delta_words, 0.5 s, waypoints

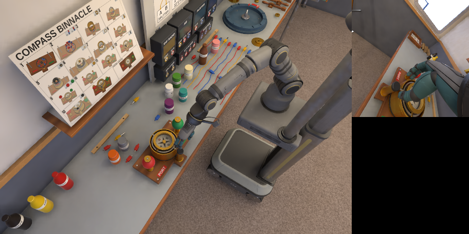R 49 886 434, -3 100 -1, -74 -3 -67, 42, tips 13 12 105, 20 66 105, 6 66 106. Base. Camera 1069, 1 85 53, 100 -1 0

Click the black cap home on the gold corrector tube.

R right 12 up 30 away 6 tipaway 0 open 1t500500500i500500500m500500500
